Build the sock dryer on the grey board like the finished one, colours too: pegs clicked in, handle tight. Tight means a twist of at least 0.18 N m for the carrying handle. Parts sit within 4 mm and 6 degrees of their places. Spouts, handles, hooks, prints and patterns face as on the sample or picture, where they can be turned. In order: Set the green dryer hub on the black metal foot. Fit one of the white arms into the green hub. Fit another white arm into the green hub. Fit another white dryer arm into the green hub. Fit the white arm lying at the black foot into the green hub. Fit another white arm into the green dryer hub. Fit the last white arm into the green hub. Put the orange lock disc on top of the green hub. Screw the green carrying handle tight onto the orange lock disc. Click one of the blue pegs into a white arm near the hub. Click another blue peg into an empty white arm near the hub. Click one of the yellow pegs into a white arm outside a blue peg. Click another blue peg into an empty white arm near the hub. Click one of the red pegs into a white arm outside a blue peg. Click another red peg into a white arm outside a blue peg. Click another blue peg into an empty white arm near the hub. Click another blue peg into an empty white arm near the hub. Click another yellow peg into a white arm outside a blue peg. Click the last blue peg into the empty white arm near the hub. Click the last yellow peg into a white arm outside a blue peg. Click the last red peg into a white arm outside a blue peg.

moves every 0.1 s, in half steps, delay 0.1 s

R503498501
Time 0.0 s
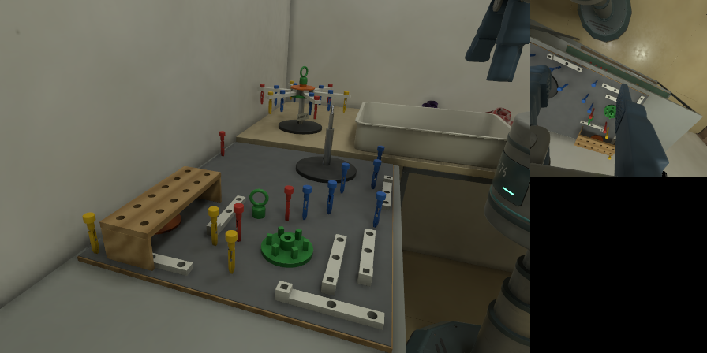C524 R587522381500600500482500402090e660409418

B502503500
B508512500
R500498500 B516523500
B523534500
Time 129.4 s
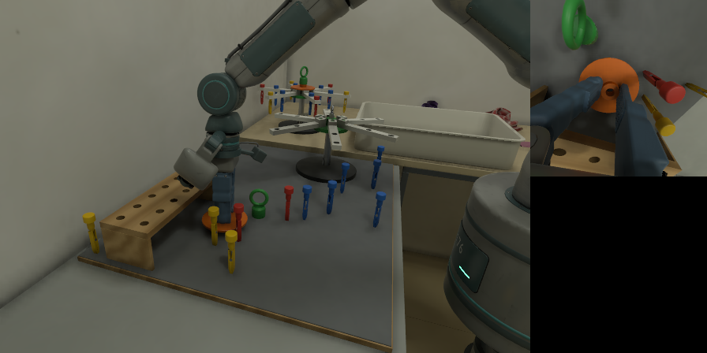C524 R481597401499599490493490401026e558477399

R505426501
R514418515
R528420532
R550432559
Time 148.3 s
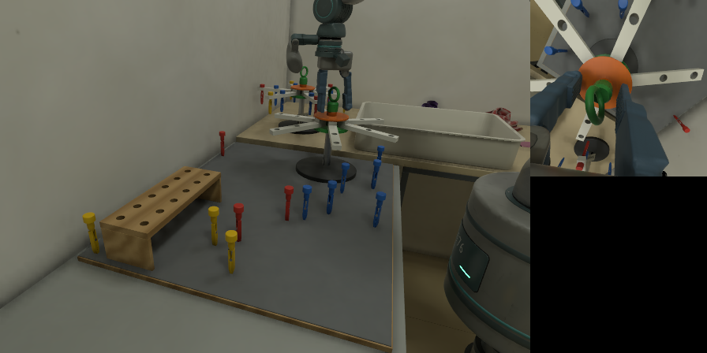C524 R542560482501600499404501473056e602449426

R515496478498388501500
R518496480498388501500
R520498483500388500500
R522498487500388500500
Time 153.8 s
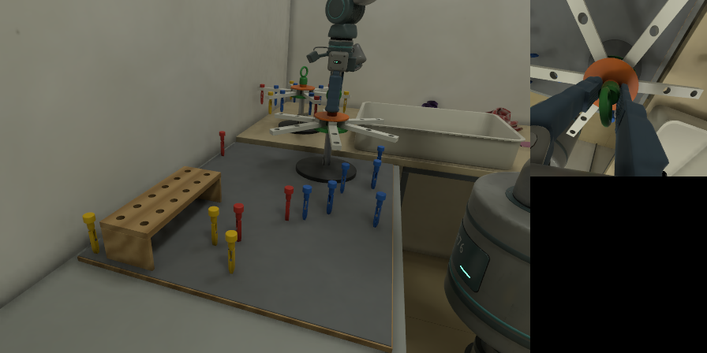C524 R549560487499600500544501590027e607447426

R505496497
hold
hold
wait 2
R504496500
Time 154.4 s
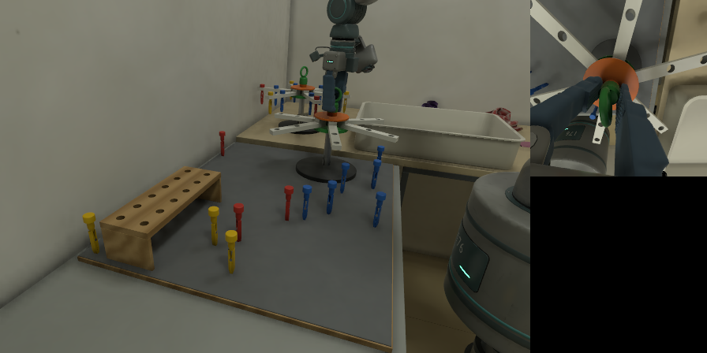C524 R550560487499600500560501580027e607447426

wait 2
R505496501502500499529
R506496503
R511496507
R511496510500492500500
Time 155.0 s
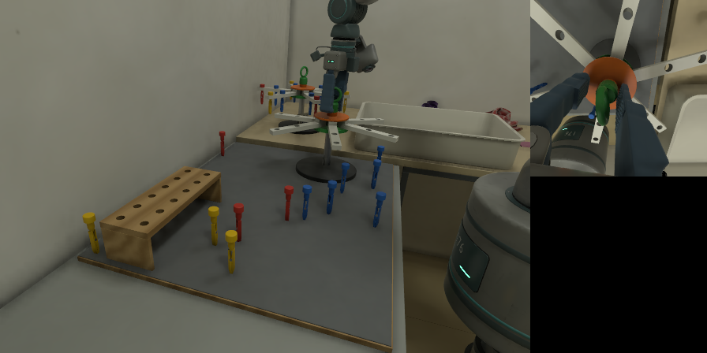C524 R551560488500600500560500580056e607447427

R498498513500452500500
R484498509500410500500
R476498502500390500500
R474496499501384502500
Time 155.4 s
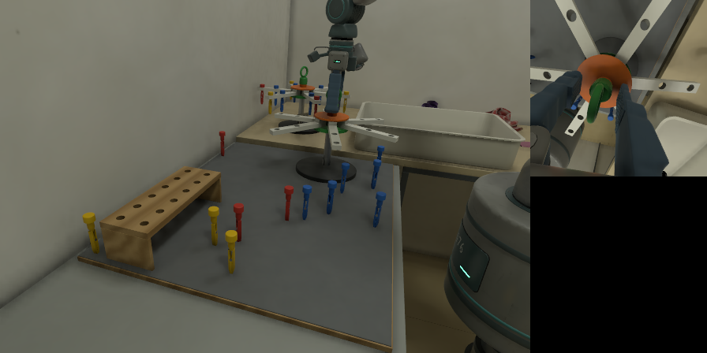C524 R549560491500600500508501600056e605449429

R478498494501384502500
R480496489501386502500
R481496483501386502500
R483498480500386500500
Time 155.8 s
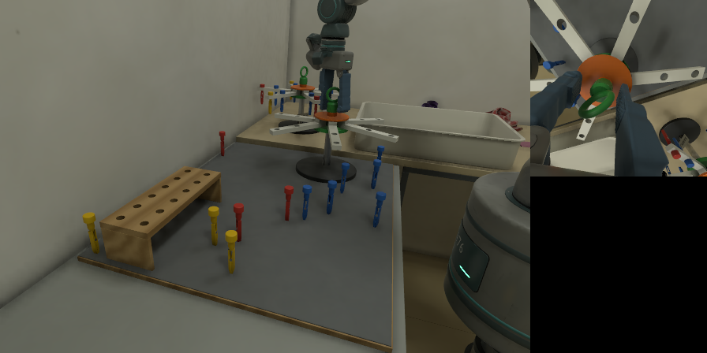C524 R543560489500600499429500570056e603450429

R489498477500386500500
R492496475498386501500
R500496472499384503500
R504498472499384503500
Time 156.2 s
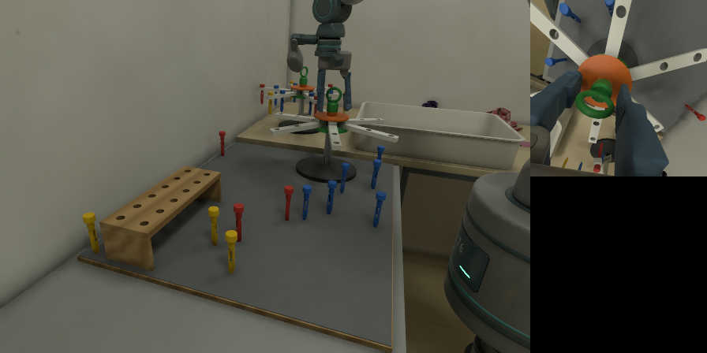C524 R541560484500600499400500490056e602449426

R510496473500386500500
R514498476500386500500
R518498480500386500500
R523496484500386500500
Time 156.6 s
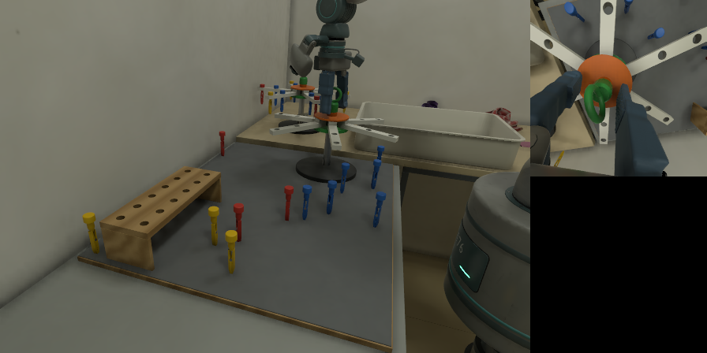C524 R544560479501600500443500418056e604447423

R525496488500386500500
R525498495500394500500
R515498505499434498500
R505498513499476498500
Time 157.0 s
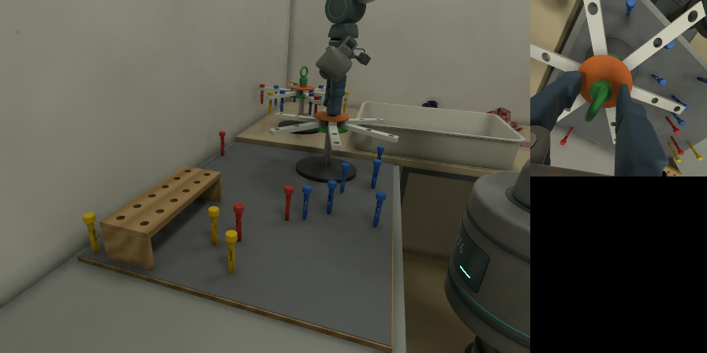C524 R548560478501600500511500401056e607446422

R500498512
hold
hold
hold
hold
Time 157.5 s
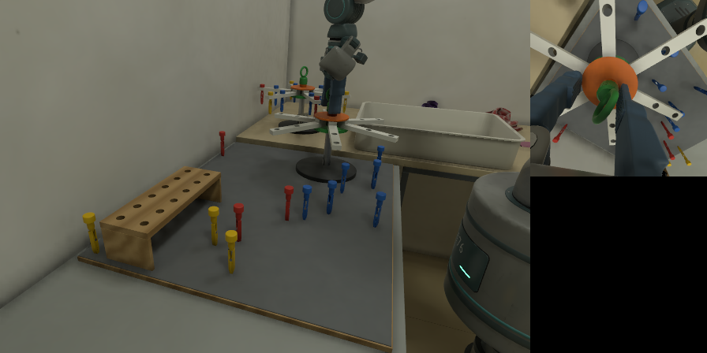C524 R548560480501600500512500401056e606446423

hold
hold
R501498497
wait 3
R502496499501500502460
hold
hold
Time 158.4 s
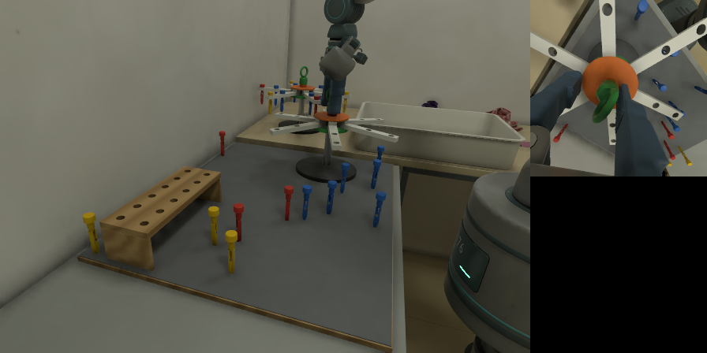C524 R548560480501600500512500401046e606446423

R502498499
hold
hold
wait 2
R495498496498548501500
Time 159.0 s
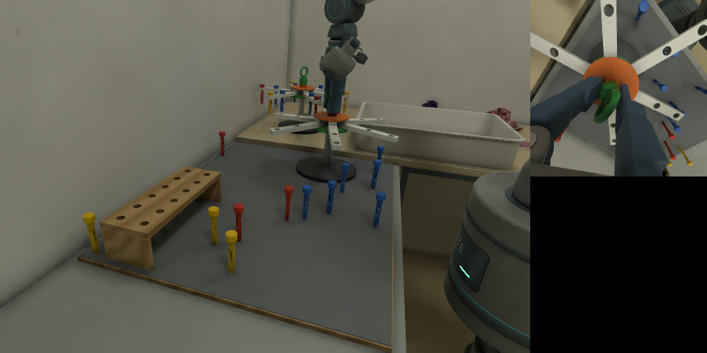C524 R548560481501600501512501401027e606446423

R489498497498596501500
R488498500498612501500
R488498503498614501500
R490498506498614501500
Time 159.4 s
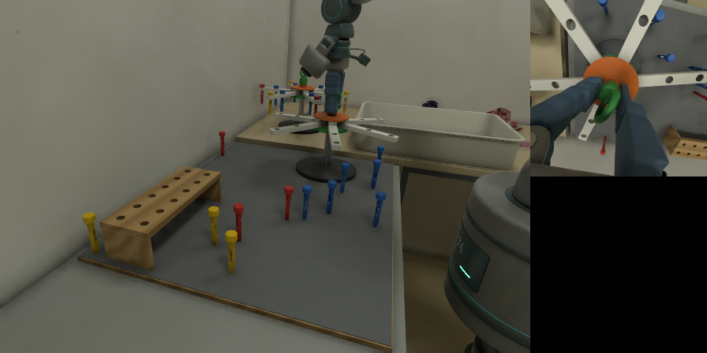C524 R546560481501600500439500421027e605447424

R492498507498614501500
R493498508498614501500
R496498509500614500500
R499498510501614502500
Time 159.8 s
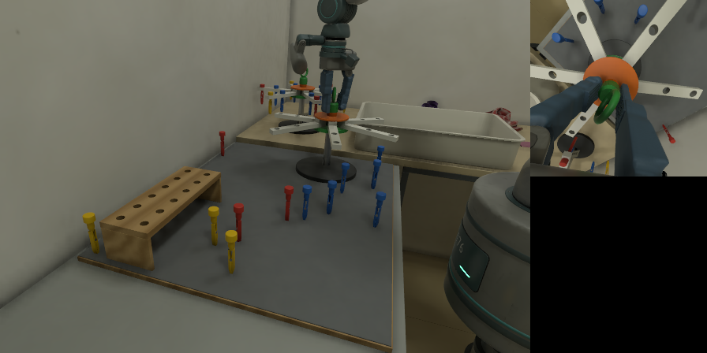C524 R544560484501600499400501494027e603449426

R502498511501614502500
R506498510501614502500
R508498509501614502500
R510498506500614500500
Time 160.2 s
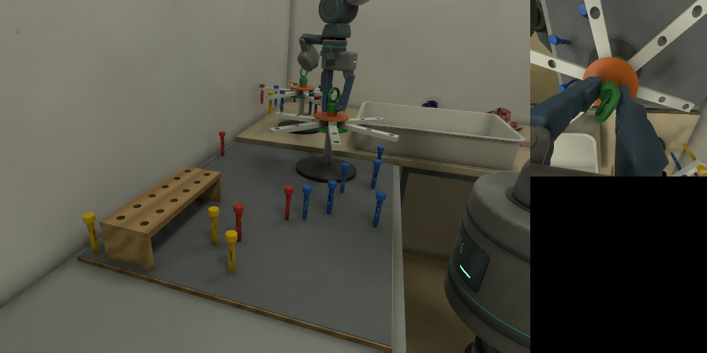C524 R546560487499600499430500571027e604449428

R512498505502614499500
R513498502502614499500
R513498499502614499500
R514498496502614499500
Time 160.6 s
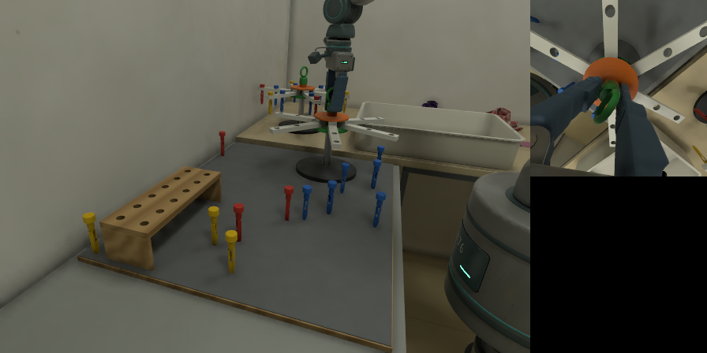C524 R548560488499600499508501600027e605448427

R513498495502606499500
R509498495500566500500
R503498498500524500500
hold
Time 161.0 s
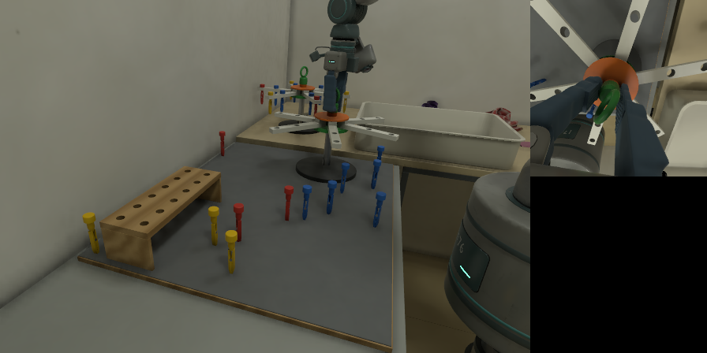C524 R550560487499600500556501583027e607447426

hold
R503498501502500499529
R504498502
R508498509
R511498515502492499500
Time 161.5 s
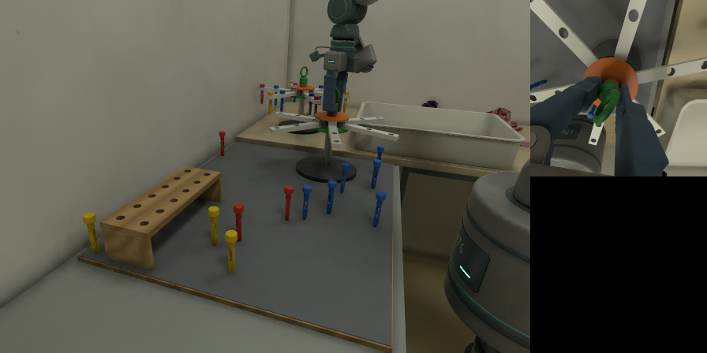C524 R550560488499600500556501583046e607448427

R500496512500452500500
R485496506500410500500
R478498501500392500500
R476498498501388502500
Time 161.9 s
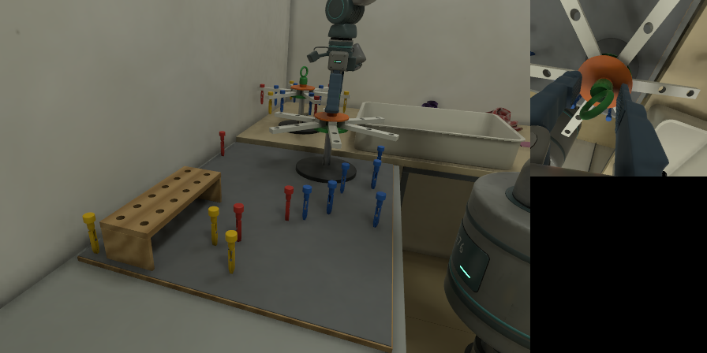C524 R548560490499600499504501600056e605449429

R478498494501388502500
R480496489501388502500
R483496482501388502500
R485496479501388502500
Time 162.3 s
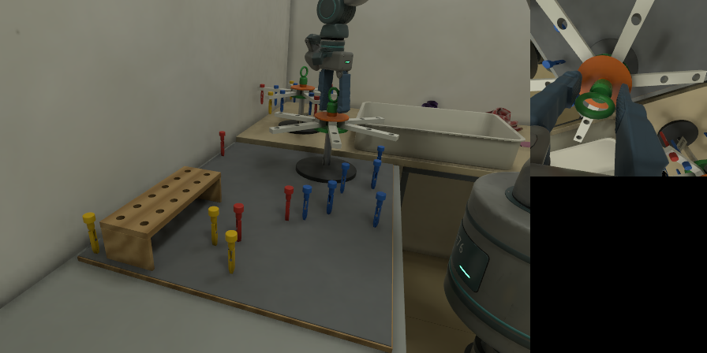C524 R543560488500600499427500569056e602450429

R491496477501388502500
R495498475500388500500
R500498472500390500500
R504498472500390500500
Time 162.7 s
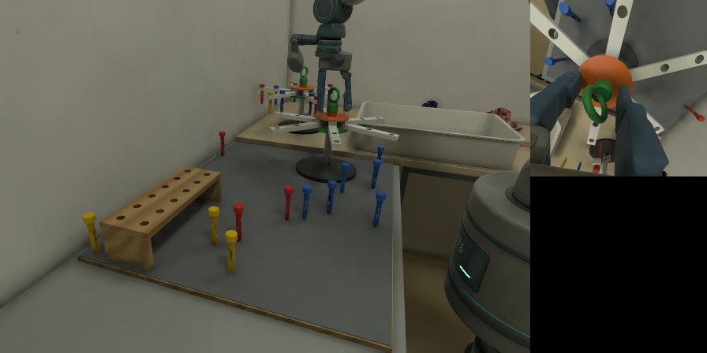C524 R542560483501600499400500491056e602449426

R511496475499388503500
R515496478498388501500
R518496483500388500500
R520498483500388500500
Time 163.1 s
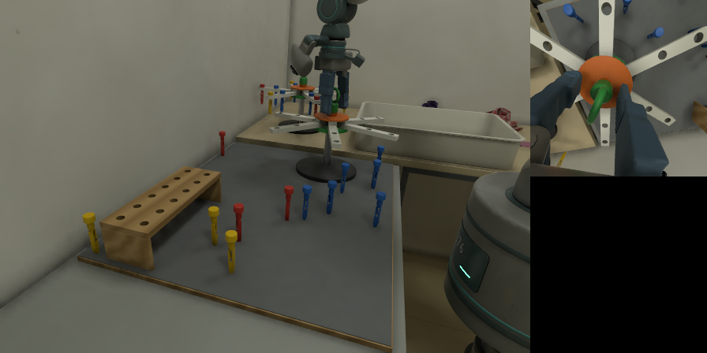C524 R544560479501600500441500419056e604447423

R523498489500388500500
R526496494500388500500
R525496499500388500500
R525498504500388500500
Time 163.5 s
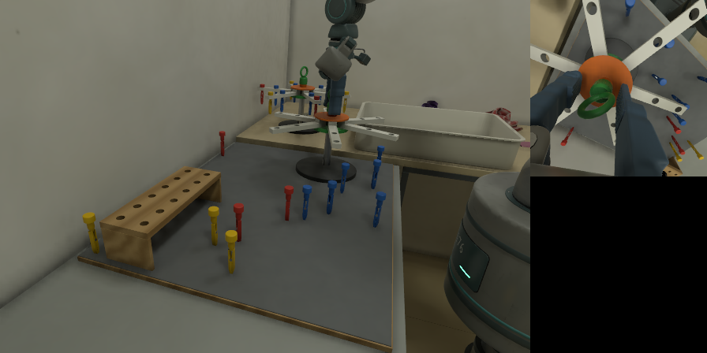C524 R549560478500600500522500402056e607445421

R524498509500388500500
R521498513500388500500
R516498516500388500500
R513498518502388499500
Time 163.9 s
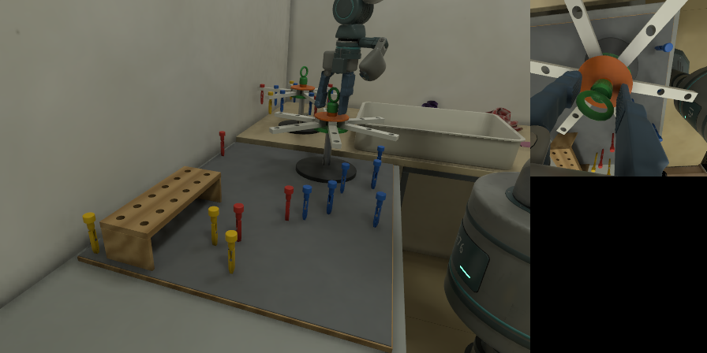C524 R553560481500600500588500452056e609445422

R508496521502388499500
R502496520500396500500
R492498509500436500500
R484498500
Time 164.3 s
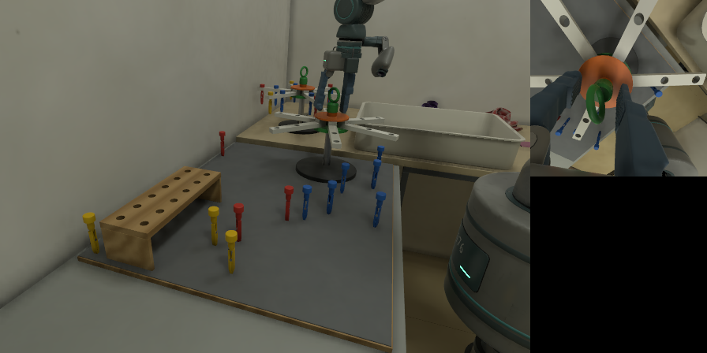C524 R553560485499600500598501519056e609446425

R488498495
R498496497501500502500
hold
hold
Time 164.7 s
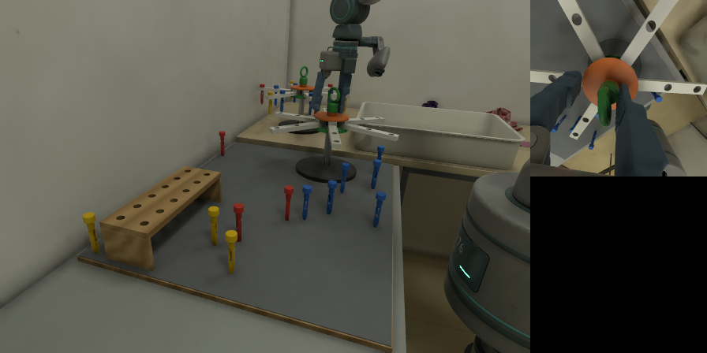C524 R552560485499600501598501521056e608446425

R501498497502500499460
R499500498
hold
R501498497
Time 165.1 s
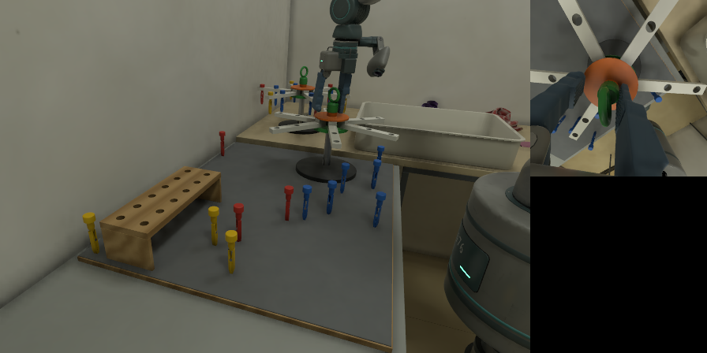C524 R552560485500600501598500521030e608446425

hold
hold
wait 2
R502496492500546500500
R501496486500594500500
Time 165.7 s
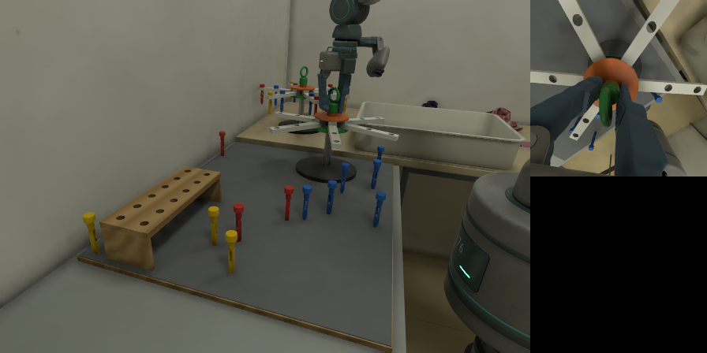C524 R551560485499600501599500517027e608446424

R499496482500610500500
R495496484500610500500
R494496485498610501500
R490496487498610501500
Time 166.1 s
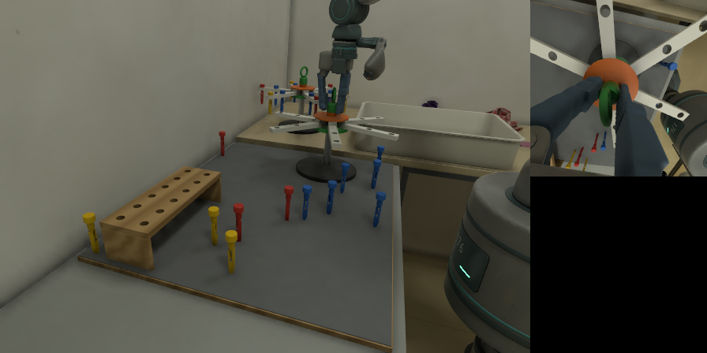C524 R551560482500600502579501439027e607446423

R489496490498610501500
R486496492498610501500
R485496495498610501500
R486496499498610501500
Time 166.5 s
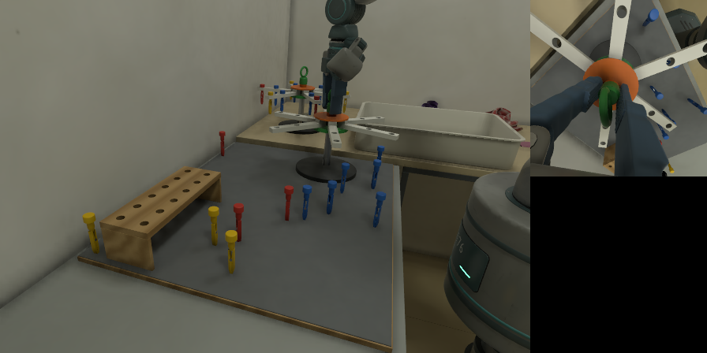C524 R548560481501600501508501400027e606447423

R487496501498610501500
R487496505500610500500
R488496507500610500500
R492496509501610502500
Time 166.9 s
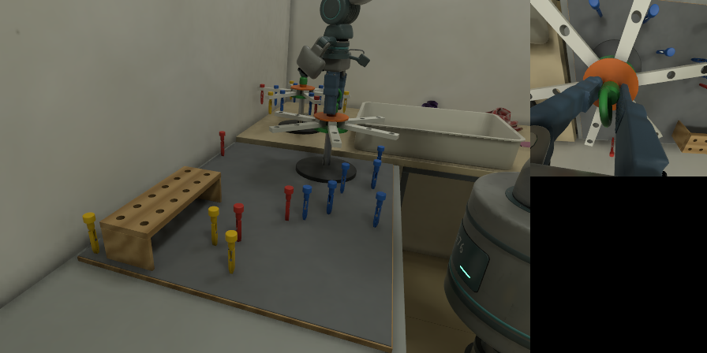C524 R546560482502600500431501427027e604448425

R493496511501610502500
R495496512501612502500
R498496513501612502500
R503496512503610501500
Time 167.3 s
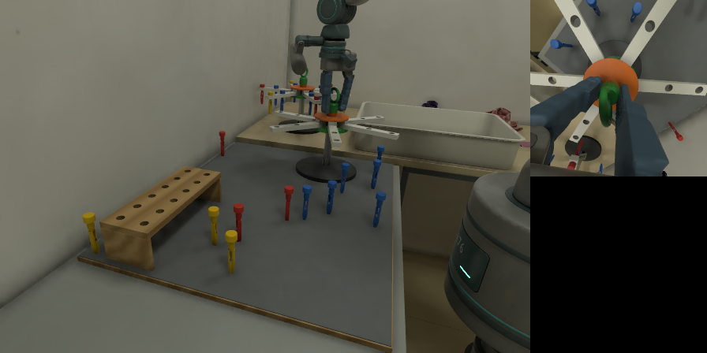C524 R544560484501600498400501503027e603449427

R505496513503610501500
R509496511503610501500
R511496510503610501500
R511496507502606499500
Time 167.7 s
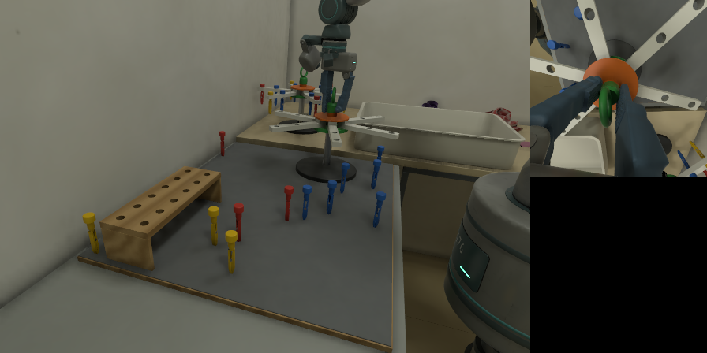C524 R546560487500600499435501576027e604449428

R509496504502584499500
R508496502502558499500
R507496500503542501500
R504496500503530501500
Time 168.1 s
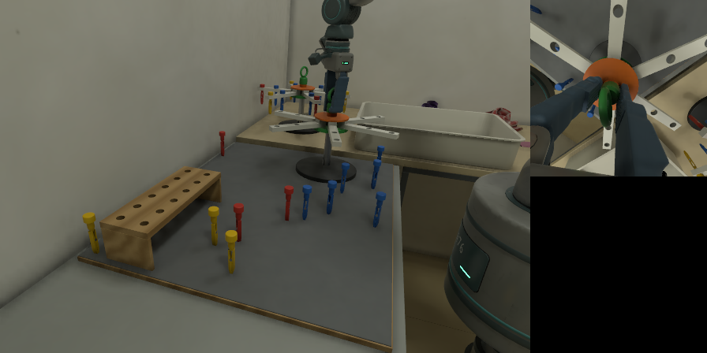C524 R547560488500600499485501599027e605449428

R504496500503518501500
hold
hold
R502496499501500502511
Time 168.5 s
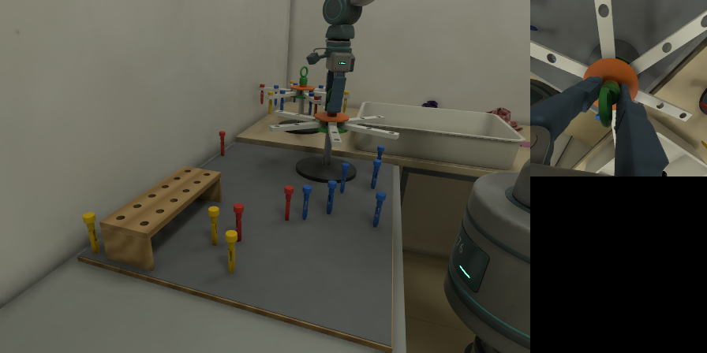C524 R548560488499600499495501600027e605449428

hold
hold
R502498499502502499500
R502494499
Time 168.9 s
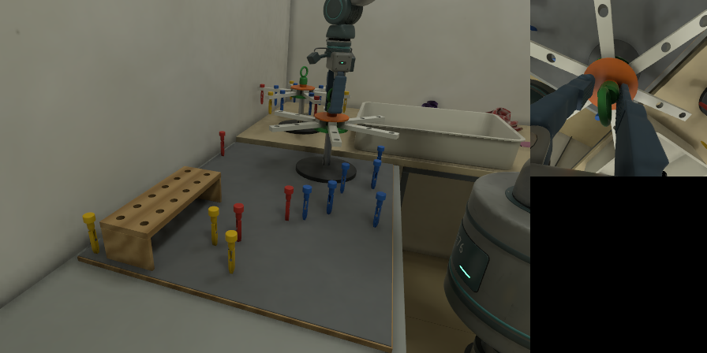C524 R548560488499600500496500600038e605449428

R502474499
R502452499500498500500
R502428496500492500500
R503418489502480499500
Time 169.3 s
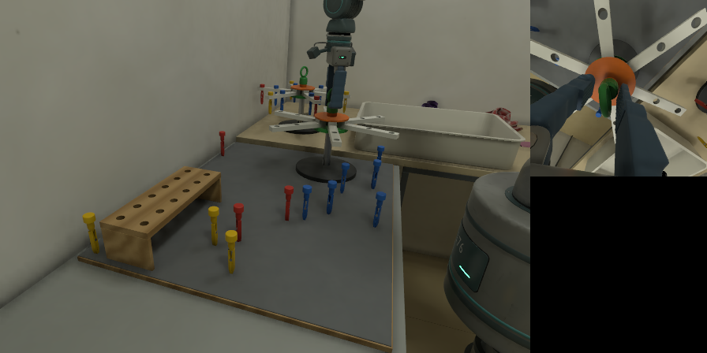C524 R548554488499600500495500600038e607446425

R505432476504456500500
R507456464506432499500
R507480461508422498500
R507496461508420498500
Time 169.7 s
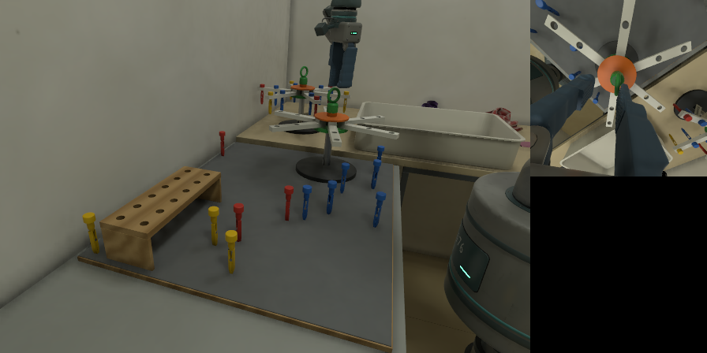C524 R549541483499600504458496590038e613442417

R506506459507420500500
R507510461508420502500
R508512458508420502500
R506514459506420503500
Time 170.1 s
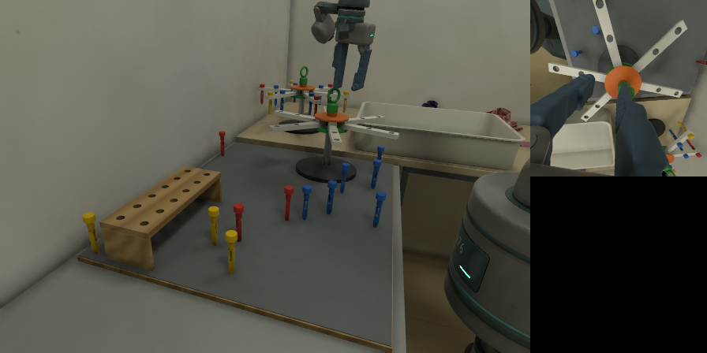C524 R550543475496600509414492550038e617439410

R506518459506422506500
R505520458504422507500
R505518458504420507500
R505518458502420508500
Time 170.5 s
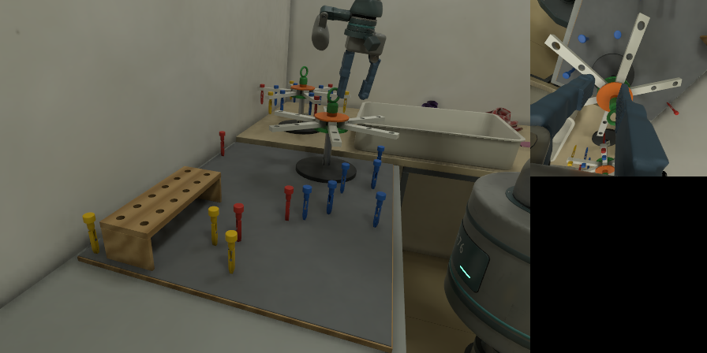C524 R551548466487599508401487492038e622437406

R507520457502420508500
R507520457501420509500
R507520457498420508500
R507520457498420508500
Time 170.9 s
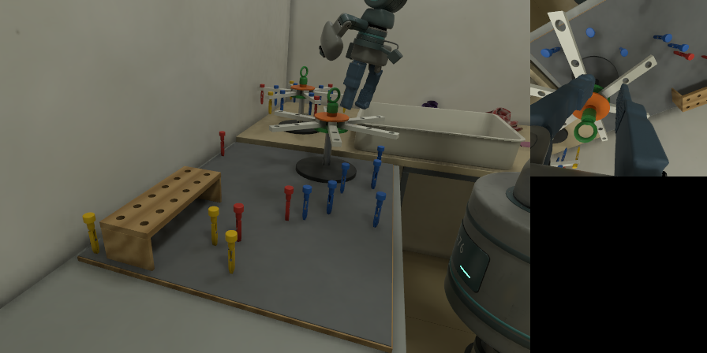C524 R552552457478598499424482437038e624437405

R508522454498422508500
R507522457497424506500
R508522463496432505500
R507520468496444505500
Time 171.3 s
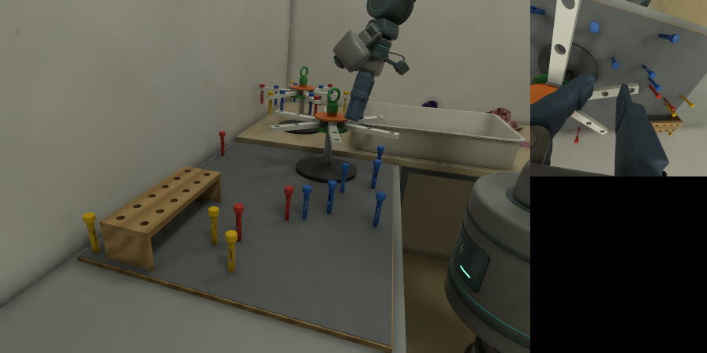C524 R553558448478596484472478406038e621437407

R506520478496462505500
R505522485497478502500
R503514494498490501500
R502502496500496500500
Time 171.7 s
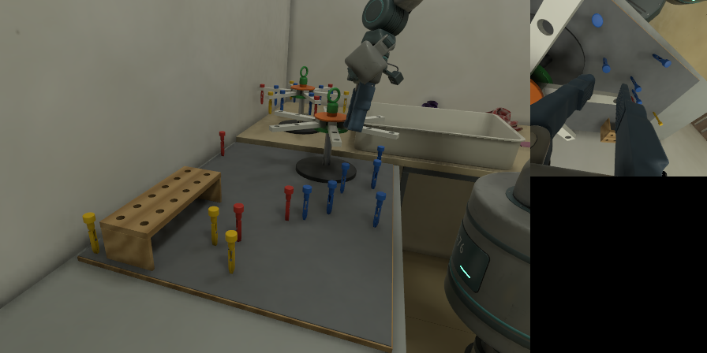C524 R554563444481595476497475403038e618439410

hold
hold
R495528499500500500490
R488556500
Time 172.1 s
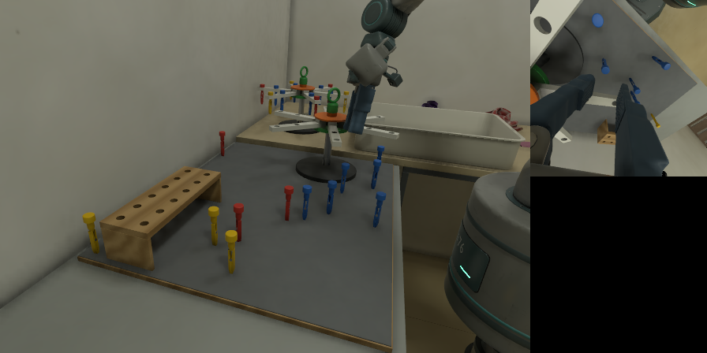C524 R554563444481595476498475403038e617439412

R488556500
R493540500502502499500
R496536498
R494540497
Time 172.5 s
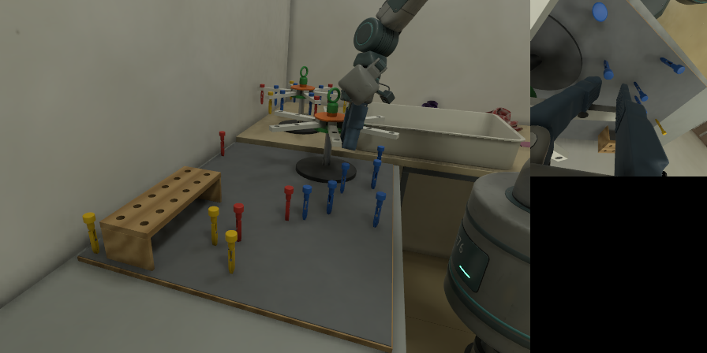C524 R551575444482595476497475403028e609443418

R495542499
R495536499
R497526499
R498516501
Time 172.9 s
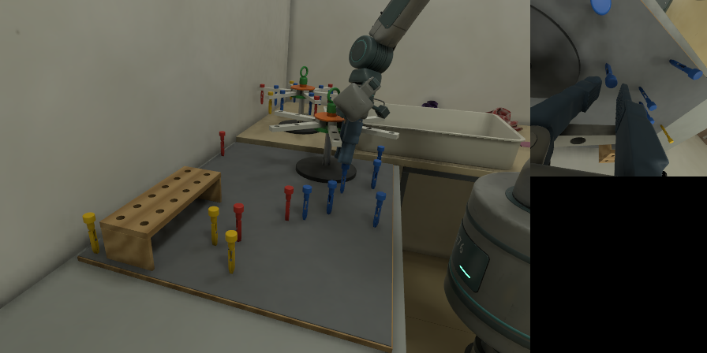C524 R550584444482595476497475403028e604447422

R500506500
hold
hold
R501498497500500500480
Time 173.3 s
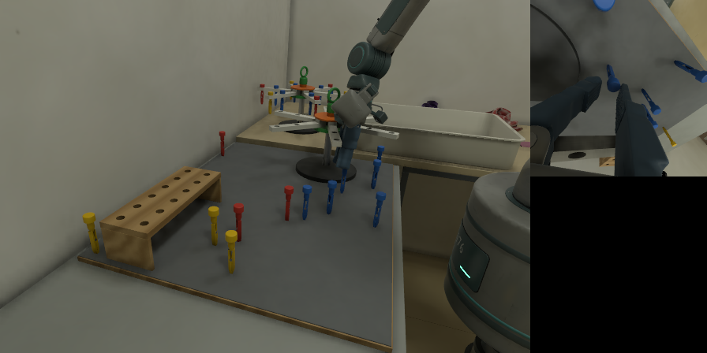C524 R549586445482595476497476403028e603447423

hold
hold
hold
hold
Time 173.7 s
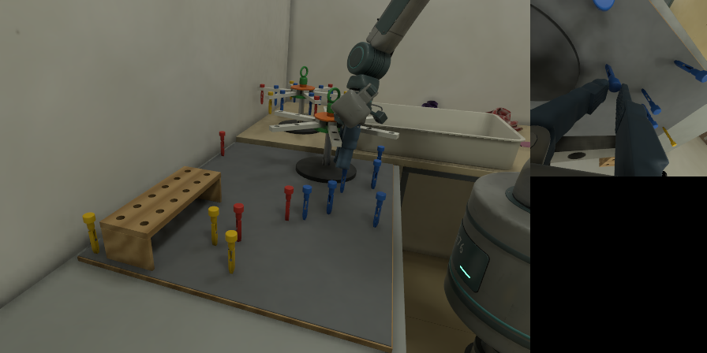C524 R549586444482595476497475403017e603447423

hold
R505492493
R510486485
R516486472
R519488461
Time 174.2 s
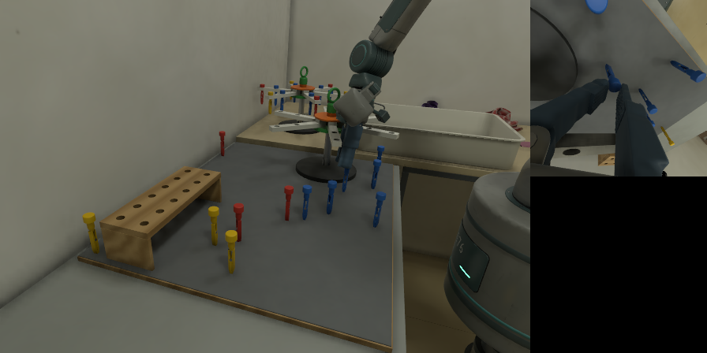C524 R551584442482595476497476403017e605445420

R520478463
R518458476498502501500
R518438503498506501500
R521428532497510499500
